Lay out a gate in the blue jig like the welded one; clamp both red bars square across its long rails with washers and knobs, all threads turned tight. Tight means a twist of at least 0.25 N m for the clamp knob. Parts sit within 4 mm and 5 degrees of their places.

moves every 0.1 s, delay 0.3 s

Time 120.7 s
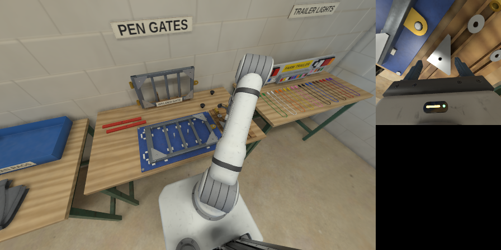C551 R574691399499600499546501589083e555556349

R500501500
hold
R500500500500499500460
R500500500500499500460
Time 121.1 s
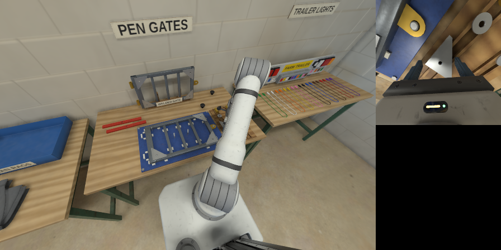C551 R574694399500600499546501589083e555558350

R500500500500500500460
R500500499500500500460
R500500499500500500460
R500500500500500500490
R500500500500500500490
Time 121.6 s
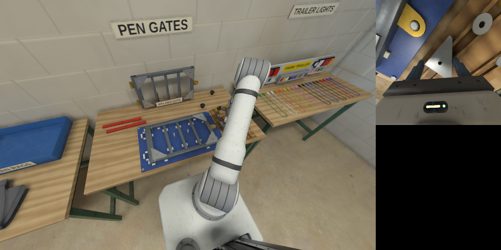C551 R574694399500600499545501589069e555558350

R500500500500500500490
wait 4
R500492500
R498482500500501500500
R488468500500504500500
R475460499500508500500
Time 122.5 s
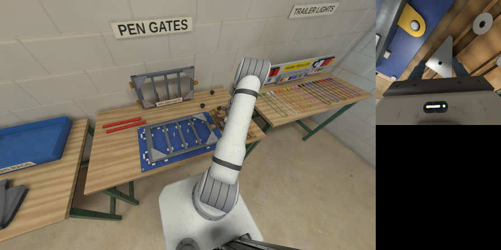C551 R574693399500600499545501589069e555558350

R457465497500513500500
R443478497500518500500
R434490497500521500500
R432497497500521500500
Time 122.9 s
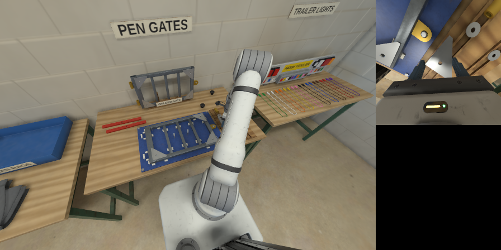C551 R567681399500600499552501585069e550550345

R432499496500521500500
R433500496500521501500
R432499497500521501500
R432499497500522501500
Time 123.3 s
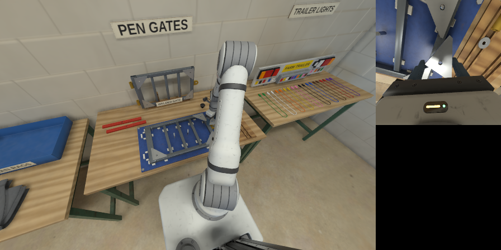C551 R537677397501600499577500563069e532543343

R432499497500522500500
R432500496500521500500
R432500497500521501500
R432500497500521501500
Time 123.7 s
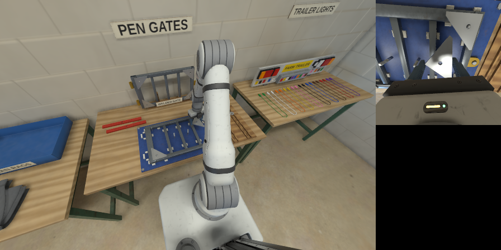C551 R509677396501600499593500537069e516543342

R433500497500522501500
R432500497500522501500
R432499497500521501500
R432499497500521500500
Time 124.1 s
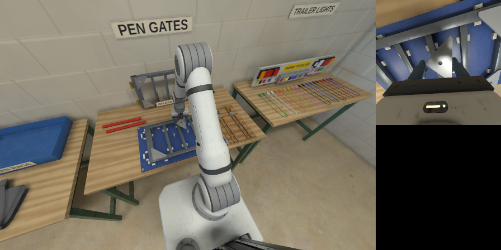C551 R485677395501600499599500511069e505544341

R432500498500521500500
R433502497500521500500
R441507497500519501500
R453511498501515501500
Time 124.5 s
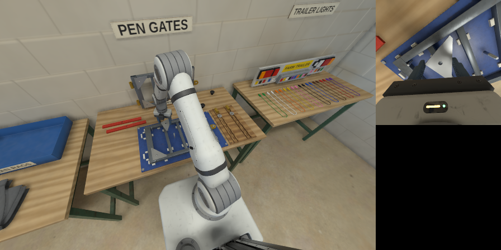C551 R453677393501600499597499476069e486551339

R471514499501509501500
R487512500500505500500
R497507500
hold
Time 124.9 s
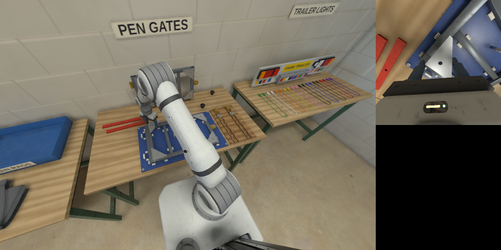C551 R433682392500600499590499456069e475559339

hold
hold
hold
hold
hold
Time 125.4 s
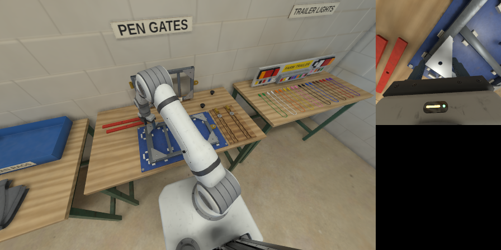C551 R432684393500600499589499455069e474561340

R500502500
R500505500
R500506499
R500506500
R501505500
R501506500
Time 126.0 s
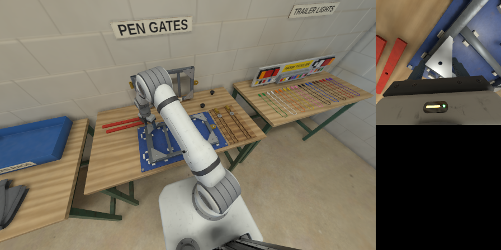C551 R432686392500600499589499455069e473562340

R500506499
R500507500
R500504500
R500502500
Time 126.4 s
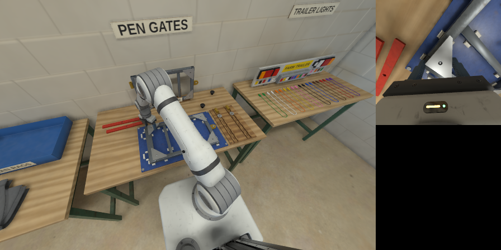C551 R433689392500600499589499455069e473563341

hold
hold
R500500499500499500510
hold
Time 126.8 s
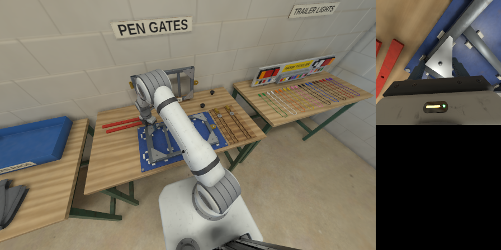C551 R432690393500600499589499455069e472564342

R501500500500500500500
hold
R500496500
R500489500
R507480502500501500500
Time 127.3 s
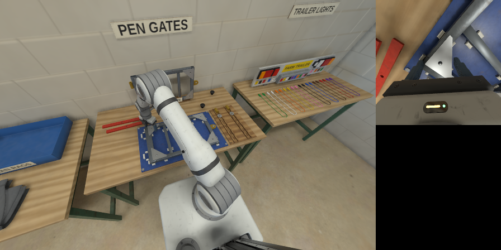C551 R432690393500600499589499455079e472564342

R520471507500503500500
R536472514500506500500
R550481519500509500500
R558492522499510500479
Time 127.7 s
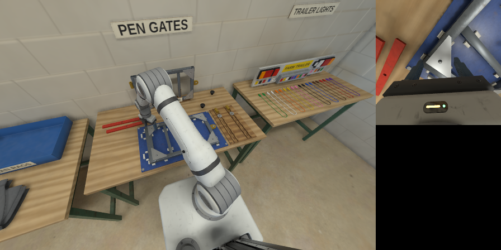C551 R435684393500600499589499454079e476559340

R561497524500510500500
R561499524500511500500
R561500524500511500500
R561500524500510499500
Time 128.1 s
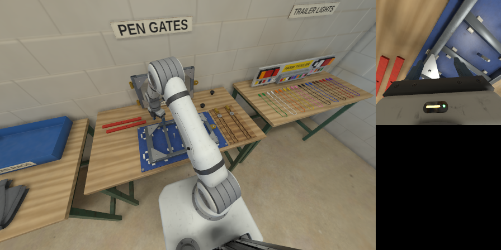C551 R455678401500600499582500443079e489554344

R561500524500510499500
R560500523500511499500
R561500523500511500500
R561500524500510500500
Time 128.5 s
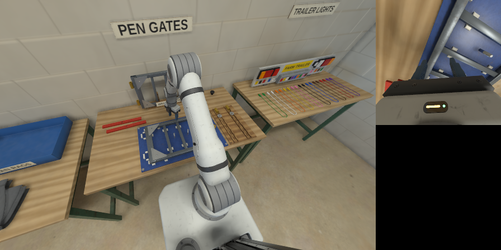C551 R477677410499600499574500433058e500553348

R561500524500510499500
R560500524501510499500
R560500523501511499500
R561499523500511500500
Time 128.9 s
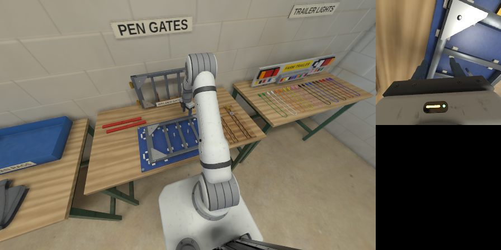C551 R505678421499600499562500421058e517556354

R561500524500510500500
R560500525500510500500
R560500524500510499500
R557502521500510499500
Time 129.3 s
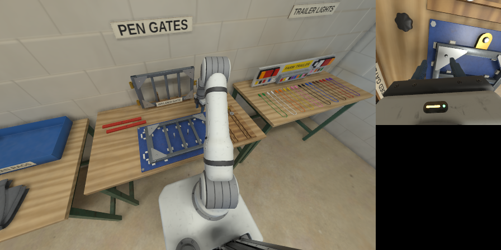C551 R531677431499600499549500413058e530562358

R549505519501509499500
R536507514501506500500
R521508508500504500500
R509506503
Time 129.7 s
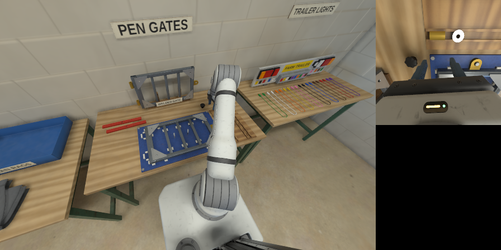C551 R555678440499600499536499407058e542572363

R502503501
hold
R500500500
hold
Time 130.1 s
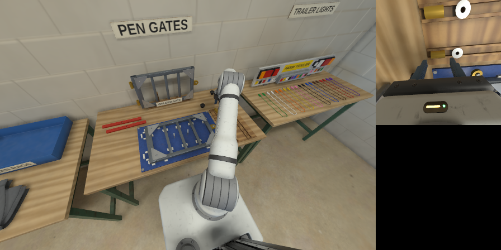C551 R563681443499600499531499405058e546577364

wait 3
R500505500
R500513500500501500500
R500523500
R500528500501501500500
R500523500
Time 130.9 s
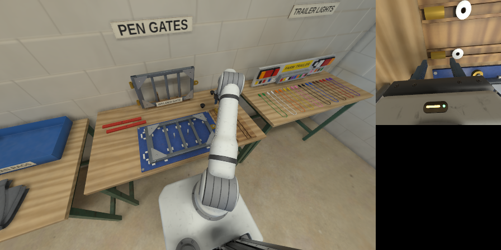C551 R563683443499600499531499405058e546579365

R500514499
R500505500
hold
R500500500
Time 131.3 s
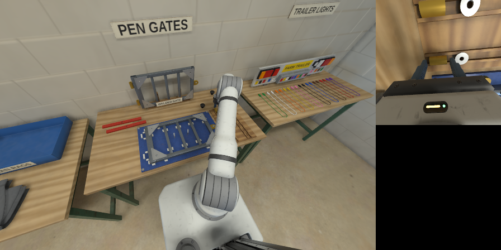C551 R563692443499600499530500405058e546583366

R500500500500500500460
R500500500500500500460
R500500500500500500460
R500500499500500500460
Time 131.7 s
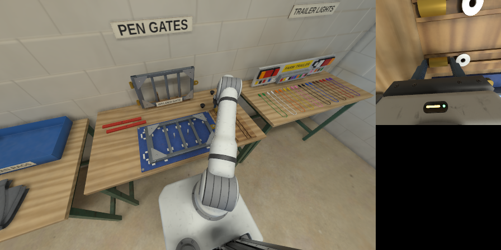C551 R563693443499600500530500405058e546584367

R500500499500500500490
R500500499499500500490
R500500500499500500490
R500500500500500500500
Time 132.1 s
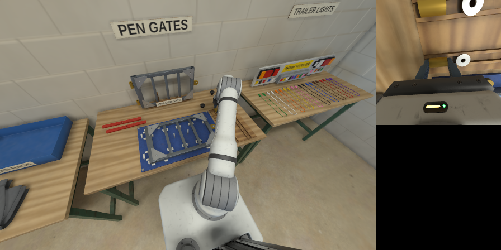C551 R563693443499600500530500405045e546584367

hold
hold
hold
hold
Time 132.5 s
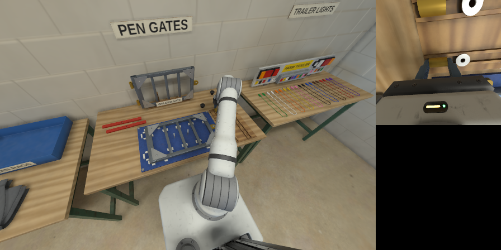C551 R563693443499600499530500405045e546584367

R499492500
R498482499
R493467494
R485458487
R470461476
R458473466
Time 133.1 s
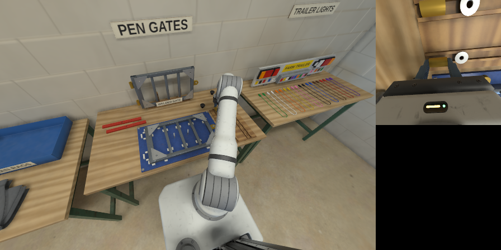C551 R561687442499600499530500405045e545579365

R450486459
R448494457
R448499457
R448500458
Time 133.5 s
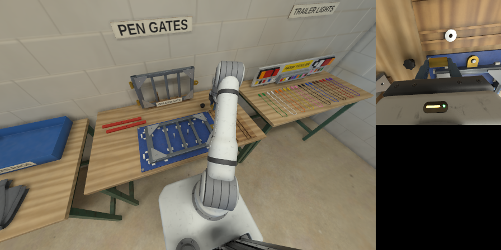C551 R546675430500600500530500405045e536560356

R448500458
R448499458
R448499457
R448499458
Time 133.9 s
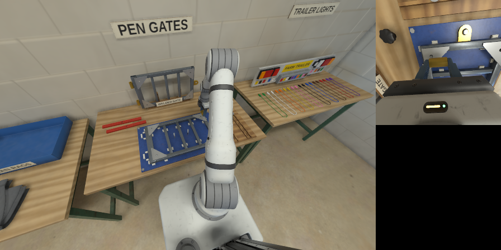C551 R524675412500600500530500405045e525548348

R448500458
R448500458
R448499458
R448499458
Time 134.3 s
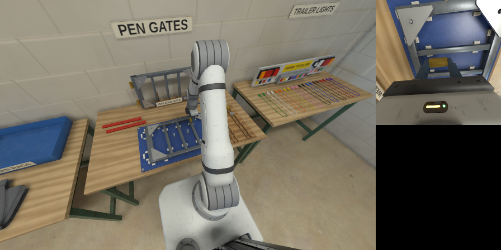C551 R506674397500600500530500405045e516543342

R448500458
R448500458
R448499458
R447499458
